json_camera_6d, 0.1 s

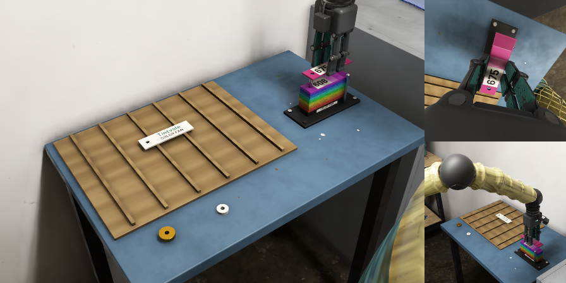R 274 -188 1132, 3 78 63, 57 50 -65, 35. Base. Camera 1500, -3 -77 -64
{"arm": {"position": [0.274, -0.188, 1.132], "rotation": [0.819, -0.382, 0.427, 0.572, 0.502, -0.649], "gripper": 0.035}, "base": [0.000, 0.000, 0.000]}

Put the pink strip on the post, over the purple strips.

{"arm": {"position": [0.273, -0.188, 1.132], "rotation": [0.819, -0.382, 0.427, 0.572, 0.502, -0.648], "gripper": 0.027}, "base": [0.000, 0.000, 0.000]}
